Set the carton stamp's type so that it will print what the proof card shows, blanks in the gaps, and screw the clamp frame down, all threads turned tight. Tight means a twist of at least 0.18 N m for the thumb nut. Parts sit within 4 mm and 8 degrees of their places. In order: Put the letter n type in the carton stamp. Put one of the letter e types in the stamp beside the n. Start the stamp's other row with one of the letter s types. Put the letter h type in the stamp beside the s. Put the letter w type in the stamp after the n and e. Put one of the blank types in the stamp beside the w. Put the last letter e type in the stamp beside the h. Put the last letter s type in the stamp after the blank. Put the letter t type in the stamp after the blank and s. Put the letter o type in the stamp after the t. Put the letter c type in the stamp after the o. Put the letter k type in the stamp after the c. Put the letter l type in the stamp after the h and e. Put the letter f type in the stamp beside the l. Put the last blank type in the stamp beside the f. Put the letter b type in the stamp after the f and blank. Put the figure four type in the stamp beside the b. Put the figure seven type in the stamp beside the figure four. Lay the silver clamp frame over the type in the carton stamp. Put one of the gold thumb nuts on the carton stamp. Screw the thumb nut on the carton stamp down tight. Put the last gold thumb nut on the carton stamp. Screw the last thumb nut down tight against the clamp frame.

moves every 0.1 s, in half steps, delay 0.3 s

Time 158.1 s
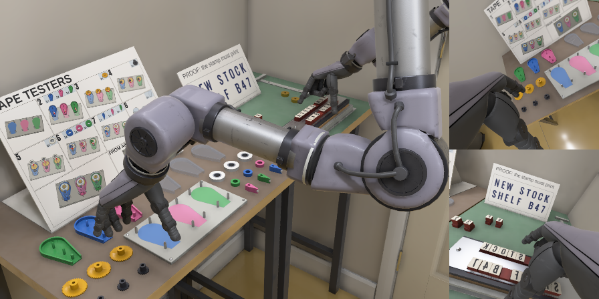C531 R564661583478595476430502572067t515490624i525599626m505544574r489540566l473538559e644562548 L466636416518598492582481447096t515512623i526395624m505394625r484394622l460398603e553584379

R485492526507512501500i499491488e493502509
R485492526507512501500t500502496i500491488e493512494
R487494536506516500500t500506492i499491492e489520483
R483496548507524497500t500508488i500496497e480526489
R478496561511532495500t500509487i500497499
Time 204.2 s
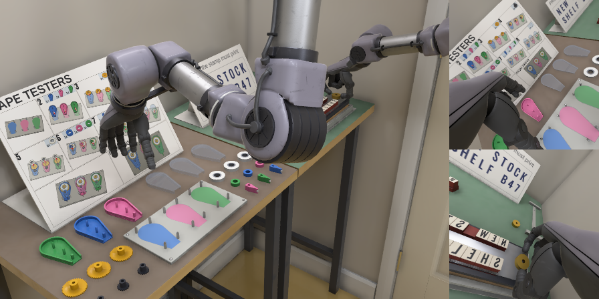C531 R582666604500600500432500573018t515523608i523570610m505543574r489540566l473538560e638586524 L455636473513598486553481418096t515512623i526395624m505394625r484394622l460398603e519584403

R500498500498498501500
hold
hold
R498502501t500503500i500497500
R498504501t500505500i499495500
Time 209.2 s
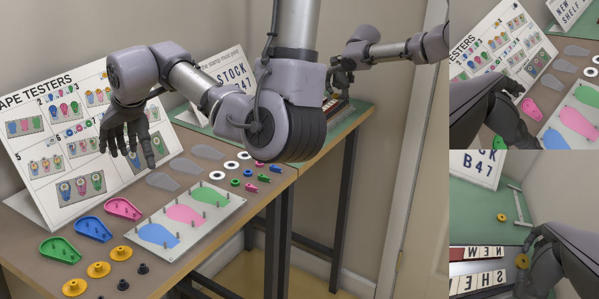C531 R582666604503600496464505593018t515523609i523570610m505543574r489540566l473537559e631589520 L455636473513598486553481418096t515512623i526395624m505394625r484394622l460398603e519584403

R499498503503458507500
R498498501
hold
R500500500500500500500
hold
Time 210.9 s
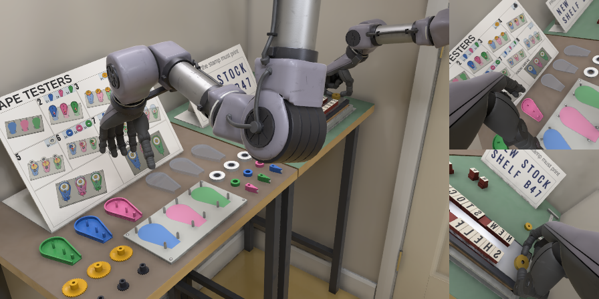C531 R581666604510599495418511556011t515526609i522562610m505543574r489540566l473537559e638585531 L454636473513598486553481418096t515512623i526395624m505394625r484394622l460398603e519584403

R502502499500512500500t501512496i499487493m500500497l500500498
R504502498500550500500t501510496i499488494m500500497r500500497l500500498
R506504498500586500500t502512495i499486492m500500497l500500498
R503504497500602500500t503515494i499484491m500500497r500501497l500501498
R503504497500600500500t503518492i498482488m500500497l500501498
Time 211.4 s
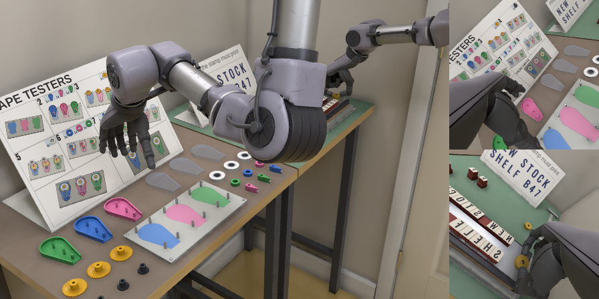C531 R582666604510599495420511559010t515528608i522562610m505543569r489540561l473538556e638585531 L455636473513598486553481418096t515512623i526395624m505394625r484394622l460398603e519584403

R502502495500584500500t504520491i499480487m500501498l500501498
R500502496502558499500t504522489i498478485m500501498r500501499
R501502497502548499500m500501499l500501499
R499502498500544500500r500501499
R498502496499544498500r500501499l500501499
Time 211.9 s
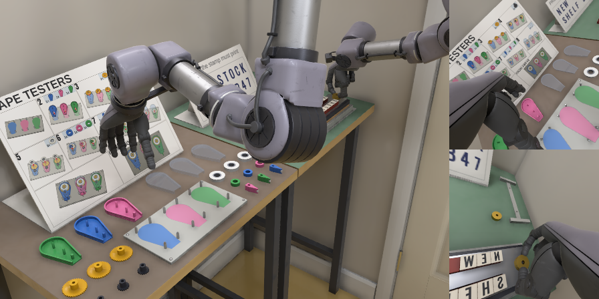C531 R582666604503599489490512599010t514528608i522562610m505544564r488541557l473539552e628590521 L454636473513598486553481418096t515512623i526395624m505394625r484394622l460398603e519584403

R498502496499544498500
R500504496500546500500
R500504496500546500500
R500502496500544500500
R498502496500546500500
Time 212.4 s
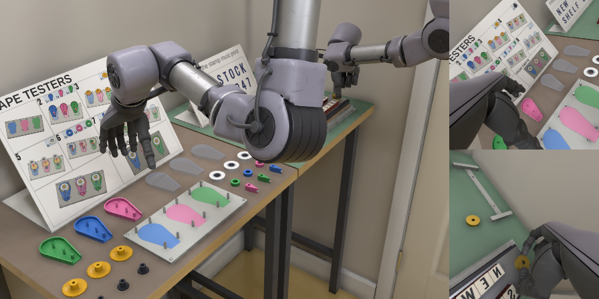C531 R582666603498599489532511594010t513528608i522562610m505545563r488542556l472540551e620591521 L455636473513598486553481418096t515512623i526395624m505394625r484394622l460398603e519584403

R498504496498544501500t507522489
R498502494497544499500
R498502494499544498500
R498504494500544500500
R499500498500500500500
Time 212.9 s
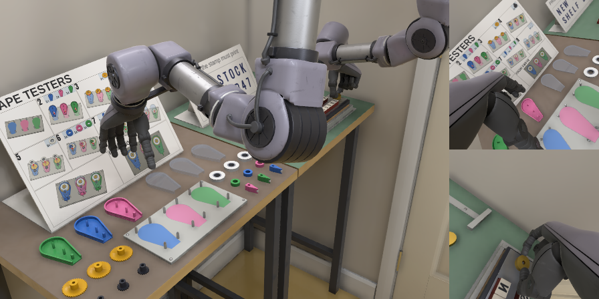C531 R582666603493599491568511572010t511528608i522562610m505545563r488543556l472540551e612592524 L455636473513598486553481418096t515512623i526395624m505394625r484394622l460398603e519584403

hold
hold
Rt508522489
hold
hold
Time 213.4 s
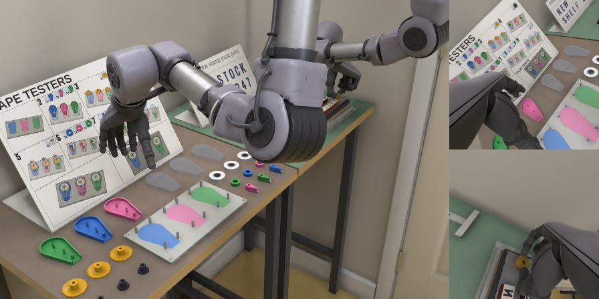C531 R582666603492599492579511560010t513528609i522562611m505545563r488543556l472540551e609592526 L455636473513598486553481418096t515512623i526395624m505394625r484394622l460398603e519584403

R497502499500512500500
R496504495500528500500
R496504495500540500500
R496504495498542501500
R496504495498532501500
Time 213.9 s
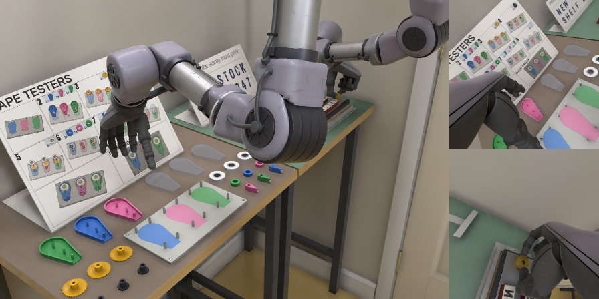C531 R582666603492599492583511555010t512528609i522562611m505545563r488543556l472540551e608592526 L455636473513598486553481418096t515512623i526395624m505394625r484394622l460398603e519584403

hold
hold
Rt510521490
R496502495t506510496i499488494
Rt500499500i500499500
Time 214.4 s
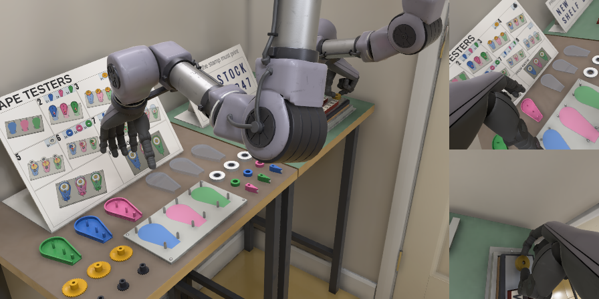C531 R582666603490599495593511534010t510529608i522562610m505545563r488543556l472540551e604592530 L455636473513598486553481418096t515512623i526395624m505394625r484394622l460398603e519584403

Ri500501500
hold
R498502496500502500500t500498500i500501500
Rt500497500i500501500
R498500496t500495500i500505499m500500501r500500501l500500501
R499496498t502492501i501509499m500499505r500499505l500499504
R500484500t504494501i501510499m500498507r500497506l501498505
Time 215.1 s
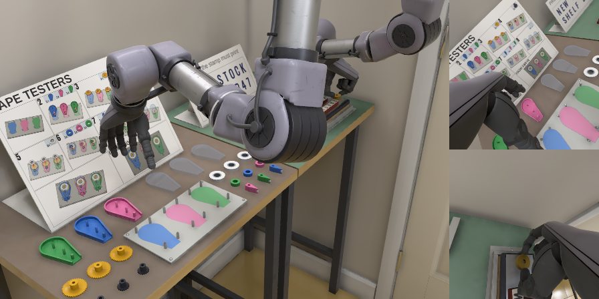C531 R582666603490599495594511533012t510528608i522564611m505545563r488543556l472540551e604592530 L455636473513598486553481418096t515512623i526395624m505394625r484394622l460398603e519584403

R501474502500498500500t504497500i501504500m500499507r500498507l501498506
R495468504499488498500m500500506r500499505
R489466509501472497500i500498500r500500504l500500503
R476478516502444499500
R467492525504420498500l500500501
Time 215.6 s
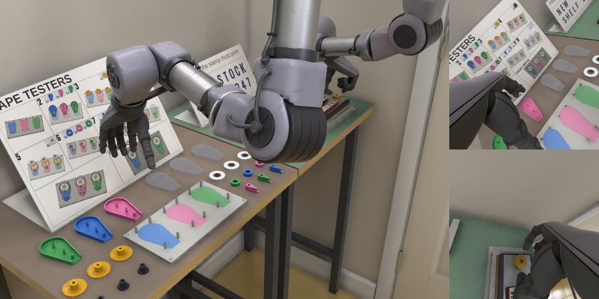C531 R582663602490599494594511533024t514520609i523575610m505543570r489540562l473538556e605592529 L455636473513598486553481418096t515512623i526395624m505394625r484394622l460398603e519584403

R461498527506408498500m500500501
R456500529506402498500t501501500
R458502528504404500500
R457500531505402502500
R457500531507400501500
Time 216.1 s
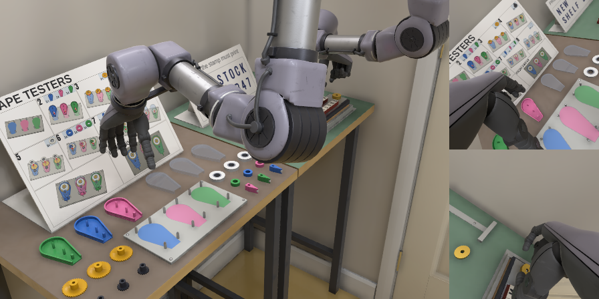C531 R575658607496600492560508580024t515519609i523573610m505543574r489540566l473538559e608592525 L455636473513598486553481418096t515512623i526395624m505394625r484394622l460398603e519584403

R458500528506404504500
R456504529504404505500
R458510528505404507500
R461530525503416507500
R469550519502434506500
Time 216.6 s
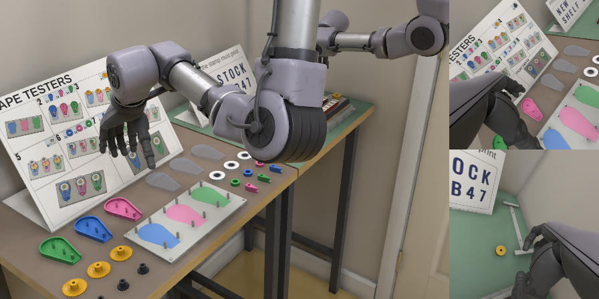C531 R563659615503600496472504596023t516520609i523573610m505543574r489540566l473538559e614592529 L455636473513598486553481418096t515512623i526395624m505394625r484394622l460398603e519584403

R481550512502460504500
R493540505499484503500
R498524501
R500510500500500500500
hold
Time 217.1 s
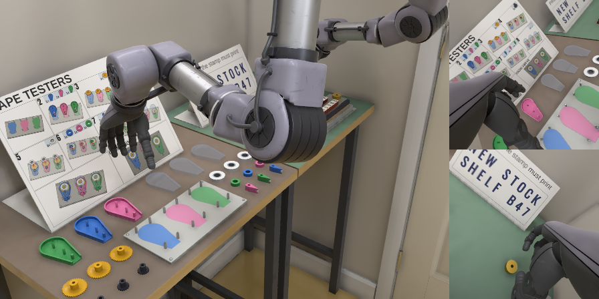C531 R554668621501600500418500557023t516520609i523573610m505543574r489540566l473538559e611589544 L454636473513598486553481418096t515512623i526395624m505394625r484394622l460398603e519584403

hold
R497526497t500501500i500498500
R494548496t500505500i500495500
R495536498i500495500
R500510500i500495500
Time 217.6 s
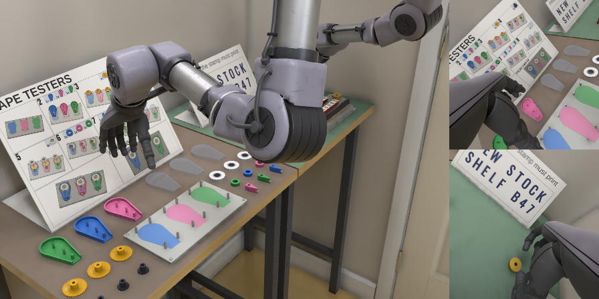C531 R554671622500600500417500556023t516520609i523573610m505543574r489540566l473538559e610589545 L455636473513598486553481418096t515512623i526395624m505394625r484394622l460398603e519584403

Ri500495500
Rt500501500i500495500
Rt500502500i500495500
Rt500503500i500495500
Rt500500499i500498499
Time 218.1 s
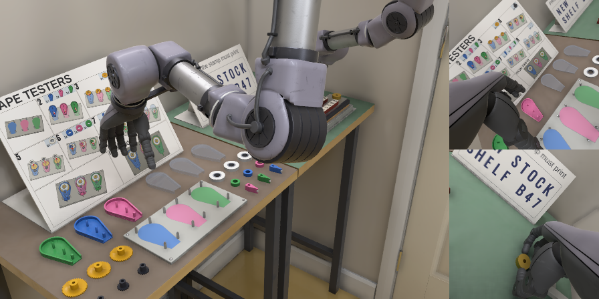C531 R553678621500600500417500556014t516525609i523566610m505543574r489540566l473538559e605588547 L455636473513598486553481418096t515512623i526395624m505394625r484394622l460398603e519584403

R500496500t500503498i500497497m500500498r500500498l500500499
R500478500t501504498i500496497m500500497r500500497l500500497
R502452499500498500500m500500497r500500497
R506426493500494500500t500505499i499494498m500500497r500500497l500500498
R512412486500488500500m500500497r500500497l500500498
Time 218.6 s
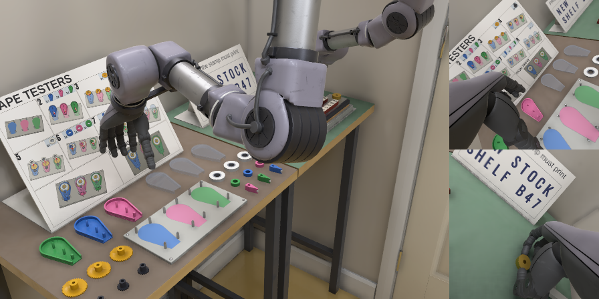C531 R553677621500600500417500556012t516526608i522562609m505543573r489540565l473538559e605588547 L455636473513598486553481418096t515512623i526395624m505394625r484394622l460398603e519584403

R526424468498472501500m500500497r500500497l500500498
R540452449498458501500
R551476434498446501500m500500497r500501497l500501498
R553494428498440501500
R546500440499448503500m500500497r500501498l500501498
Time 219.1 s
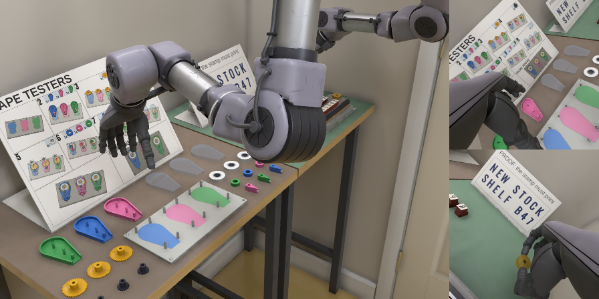C531 R557657616500600500409500542011t515527608i522562610m505543568r489540560l473538555e620588542 L454636473513598486553481418096t515512623i526395624m505394625r484394622l460398603e519584403

R535502453498460501500
R519508473498476501500t502505498m500501498r500501499l500501498
R506514489
R503512497
hold
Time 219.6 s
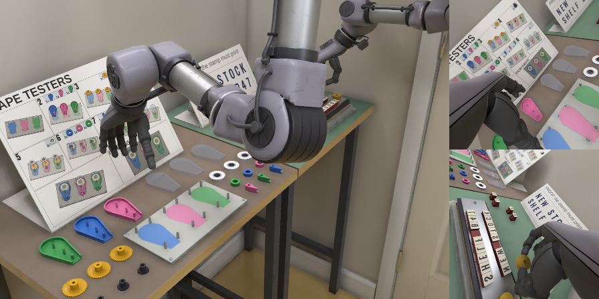C531 R569656600500600501400500498011t515527608i522562610m505543564r488541557l473539552e638583541 L455636473513598486553481418096t515512623i526395624m505394625r484394622l460398603e519584403

hold
hold
B500504500
B498514500
B497528499
B495542499
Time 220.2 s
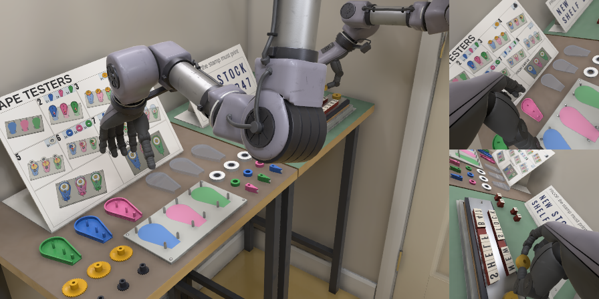C531 R569658599500600500400500496011t516527608i522562610m505544564r488542556l472539551e638583541 L455636473513598486553481418096t515512623i526395624m505394625r484394622l460398603e519584403

B494552499
B494556499
B494556499
B494552499
B495543499
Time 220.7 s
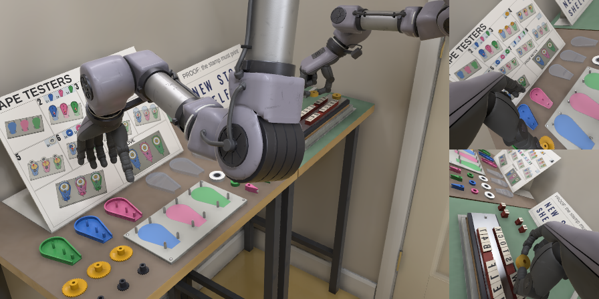C531 R559658585500600500400500497011t516527608i522562610m505544564r488542556l472539551e628583527 L444636459513598486553481417096t515512623i526395624m505394625r484394622l460398603e508584390

B496532500
B498516500
R504498505
hold
hold
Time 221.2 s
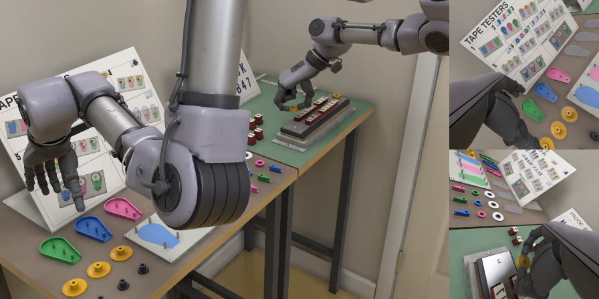C531 R543658564500600500400500497011t516527608i522562610m505544564r488542556l472539551e612583506 L427636439513598486553481417096t515512623i526395624m505394625r484394622l460398603e491584369

hold
hold
hold
hold
R501500497500484500500
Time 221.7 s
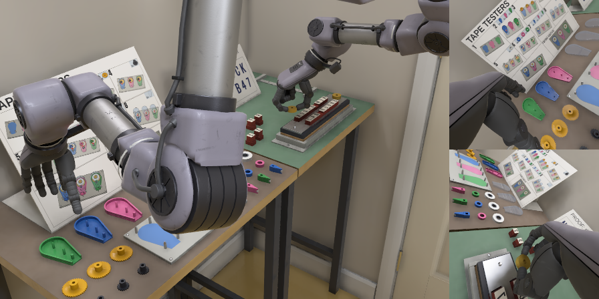C531 R543658564500600500400500497011t516527608i522562610m505544564r488542556l472539551e611583506 L427636438513598486553481417096t515512623i526395624m505394625r484394622l460398603e491584369

R501500493500464500500
R501498491500444500500
R501500487500426500500
R501500487500416500500
R500500485497416499500
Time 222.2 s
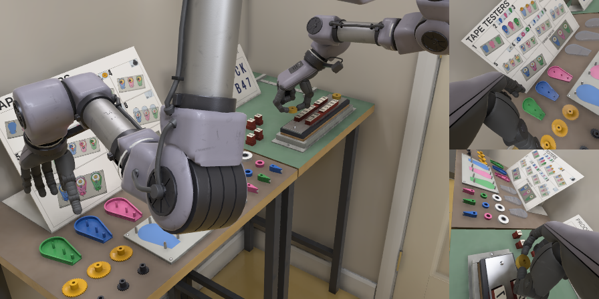C531 R543658563500600500401500484011t516527608i522562610m505544564r488542556l472539551e610583508 L427636438513598486553481417096t515512623i526395624m505394625r484394622l460398603e491584369

R502498484499416498500t500504499m500501499r500501499l500501500
R504498483499416498500
R505500485499422498500
R502500488499432498500
R502500490498450496500
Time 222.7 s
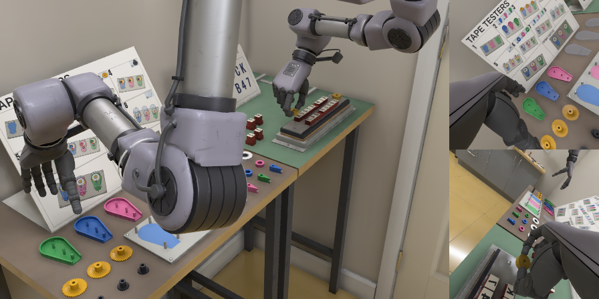C531 R543658559499600501440500420011t516527608i522562610m505545563r488542556l472540551e595585516 L427636439513598486553481417096t515512623i526395624m505394625r484394622l460398603e491584369

R501502493498466496500
R501508497501482497500
R502514499
R502512499
hold
